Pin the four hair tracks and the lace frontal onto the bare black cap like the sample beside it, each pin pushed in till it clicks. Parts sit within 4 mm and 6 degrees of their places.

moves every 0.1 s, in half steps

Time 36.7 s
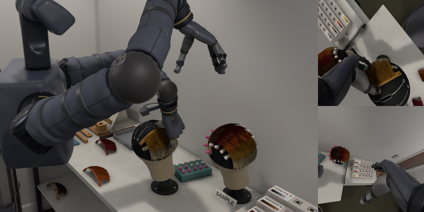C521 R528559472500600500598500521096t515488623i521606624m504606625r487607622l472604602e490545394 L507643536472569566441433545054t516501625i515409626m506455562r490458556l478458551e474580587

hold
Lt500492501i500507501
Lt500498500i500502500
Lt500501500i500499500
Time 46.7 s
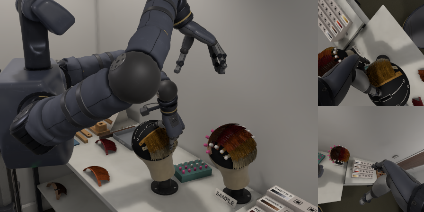C521 R528559472500600500598500521096t515488623i521606624m504606625r487607622l472604602e490545394 L507643536472569566441433545063t515506624i515401626m506457574r490459566l479461559e474580587

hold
L500490494
L502476488501498498500
L507454488499492497500
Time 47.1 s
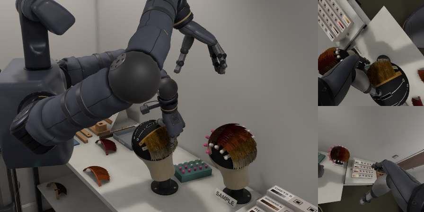C521 R528559472500600500598500521096t515488623i521606624m504606625r487607622l472604602e490545394 L507640535472569566440434544063t515506624i515401626m506457574r490459566l479461559e475579586

L508436494497484497500
L502424524495476496500
L492422557493472495500
L481434582493468495500
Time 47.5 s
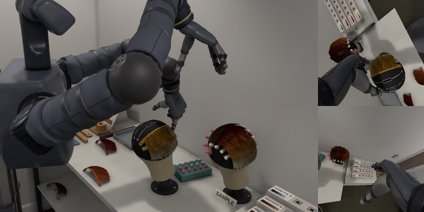C521 R528559472500600500598500521096t515488623i521606624m504606625r487607622l472604602e490545394 L507624541463573557430437535063t515506624i515401626m506457574r490459566l479461559e470573590

L471452594493466495500
L461470597493466495500e423494572
L455488594493466495500e415502571
L449504588493464495500e410514568
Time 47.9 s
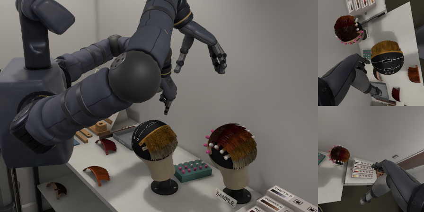C521 R528559472500600500598500521096t515488623i521606624m504606625r487607622l472604602e490544394 L498619561453578542421442519063t515506624i515401626m506457574r490459566l479461559e454572606

L445520582493464495500e408526561
L439534574493464495500e407530552
L437546564493464495500e403532546
L434556553493464495500e401536539
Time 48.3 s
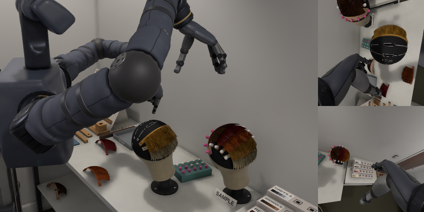C521 R528559472500600500598500521096t515488623i521606624m504606625r487607622l472604602e490544394 L486626575448581526416445502063t515506624i515401626m506457574r490459566l479461559e433578618

L433566544491466495500e400536530
L432572535493466495500
L433578527493466495500
L434582519494468494500
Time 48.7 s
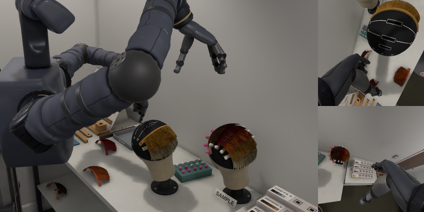C521 R528559472500600500598500521096t515488623i521606624m504606625r487607622l472604602e490544394 L470644583447585505416448481063t515506624i515401626m506457574r490459566l479461559e412585623

L434584512494470494500
L437586505493470495500
L439586499493470495500
L441588494495472496500
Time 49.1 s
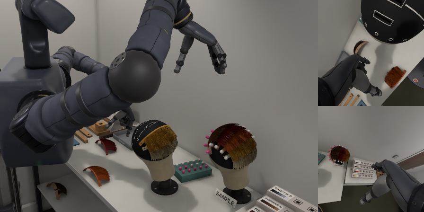C521 R528559472500600500598500521096t515488623i521606624m504606625r487607622l472604602e490544394 L456663583451586489421450466063t515506624i515401626m506457574r490459566l479461559e396589623

L442590490495472496500
L444590484493472495500
L447588483494474494500
L455580484496476494500
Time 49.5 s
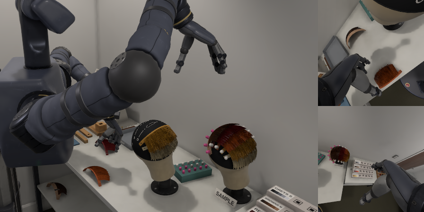C521 R528559472500600500598500521096t515488623i521606624m504606625r487607622l472604602e490544394 L445682579457587476427451453063t515506624i515401626m506457574r490459566l479461559e390589622

L464568483497478497500
L475548487496484499500
L486530491498490499500
L493516495501494498500
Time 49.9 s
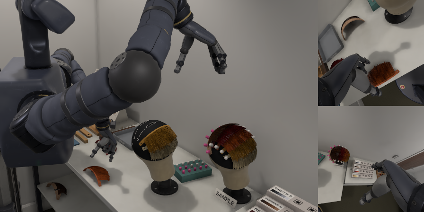C521 R528559472500600500598500521096t515488623i521606624m504606625r487607622l472604602e490544394 L440691576461587470432451446063t515506624i515401626m506457574r490459566l479461559e392591622

hold
L500498500500500500500
hold
hold
hold
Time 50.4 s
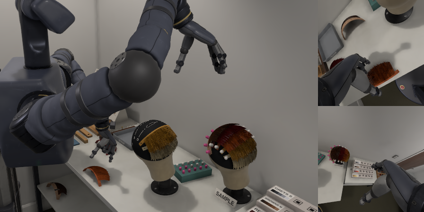C521 R528559472500600500598500521096t515488623i521606624m504606625r487607622l472604602e490544394 L440691576461587469432451446063t515506624i515401626m506457574r490459566l479461559e392591622

L498510499503500497500
L494518498505500493500
L488524493508500488500
L484528490514500484500
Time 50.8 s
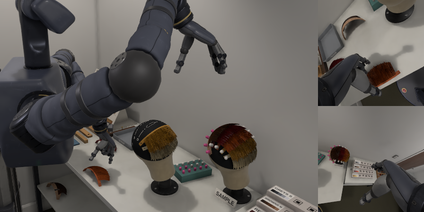C521 R528559472500600500598500521096t515488623i521606624m504606625r487607622l472604602e490544394 L440694576464589472430455444063t515506624i515401626m506457574r490459566l479461559e393592622

L487538489512500483500
L493544491508500488500
L497538497
L500526500
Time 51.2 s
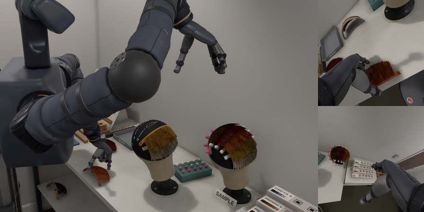C521 R528559472500600500598500521096t515488623i521606624m504606625r487607622l472604602e490544394 L438703575474594479427466441063t515506624i515401626m506457574r490459566l479461559e399598623

L498514499
L498504499501500498500
hold
Lt500495500i501501500
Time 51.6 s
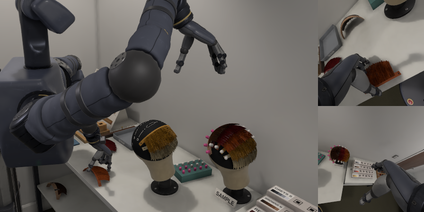C521 R528559472500600500598500521096t515488623i521606624m504606625r487607622l472604602e490544394 L437705574474594479426467441063t515506624i515401626m506457574r490459566l479461559e400599623

Lt500487500i501509500
Li500509500
Lt500495500i500509499
L500500500i500501501
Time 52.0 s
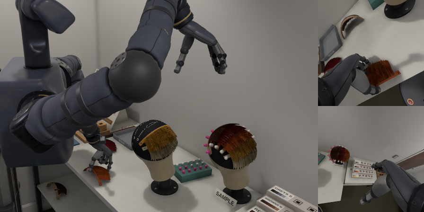C521 R528559472500600500598500521096t515488623i521606624m504606625r487607622l472604602e490544394 L437705574474594479426467441052t515499624i515406625m506457574r490459566l479461559e400599623

Lt500492501i500505502m500500497r500500498l500500498
L500498500t500487501i500509502r500500497
L500488500t500489501m500500497l501500497
L502476501i501512501m500500497r500500497
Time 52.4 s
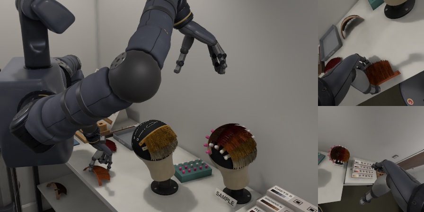C521 R528559472500600500598500521096t515488623i521606624m504606625r487607622l472604602e490544394 L437704574474594479426467441051t515497625i515405626m506456571r490459563l479461557e399598623

L502462505502506501500m500500497r500500497l501499498
L505448510502512501500t500489500m500500497l501499498
L514434526503520499500m500500497r500500497l500500498
L523426542505526498500m500500497l500500498
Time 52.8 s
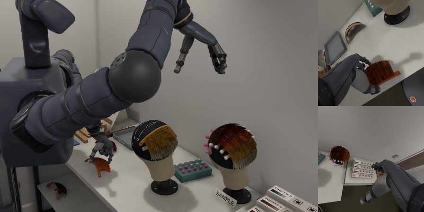C521 R528559472500600500598500521096t515488623i521606624m504606625r487607622l472604602e490544394 L439693578473595483421468447051t515498624i516406626m506456567r490459560l479460554e390591622

L530422553505528498500
L535420555504530499500i500511501m500500497r500499498l500499498
L538418554506530500500
L542416549507532498500e462486482
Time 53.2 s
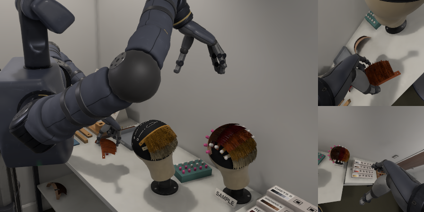C521 R528559472500600500598500521096t515488623i521606624m504606625r487607622l472604602e490544394 L446676589471595493412471464051t515498624i515406626m506456564r490459557l479459552e377583618

L546414542505532498500m500499499r499499499l500499499e471494487
L547412534504532499500
L551412523506534500500
L554412511507536498500t501489501r500499499
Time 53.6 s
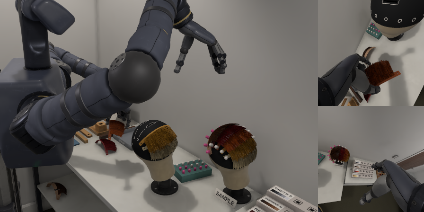C521 R528559472500600500598500521096t515488623i521606624m504606625r487607622l472604602e490544394 L457657597472596504405473485052t515497624i515406626m506455563r490458557l478458551e374582617

L556414499507536498500
L556414486507536498500
L556418469507536498500
L556424456507536498500
